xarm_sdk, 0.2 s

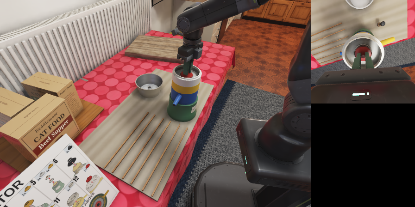R 422 -226 267, 0 0 -100, -56 -83 0, 12. Base. Camera 458 432 687, 11 -71 -69, -99 -15 0
arm.set_servo_cartesian([422.0, -226.1, 266.9, -179.9, -0.2, -34.1])
arm.set_gripper_position(96)
base.move(0.0, 0.0, 0.0)

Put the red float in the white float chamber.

arm.set_servo_cartesian([421.8, -226.2, 266.5, -179.9, 0.1, -34.1])
arm.set_gripper_position(204)
base.move(-0.1, 0.2, 0.0)
